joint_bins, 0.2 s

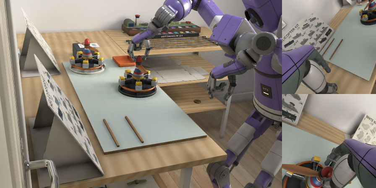R joints 71 121 -36 129 79 -61 68, 385 -453 170, 0 1 -100, 80 -61 -1, 30, tips 15 24 124, 24 69 125, 7 69 125, -10 42 58. L joints 150 51 -95 121 99 -60 23, 462 70 214, 0 0 -100, -65 76 0, 18, tips 15 -25 125, 15 -70 126, 6 -44 74, -10 -40 66. Torso joints 313. Base. Camera 1300 679 675, -58 -70 -43, -79 62 6

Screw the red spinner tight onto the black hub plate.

149 130 103 113 172 162 22 78 128 128 128 128 128 128 127 128 128 128 127 130 128 128 128 128 128 128 128 46 128 128 128 128 128 128 128 128 128 128 128 128 128 128 128 128
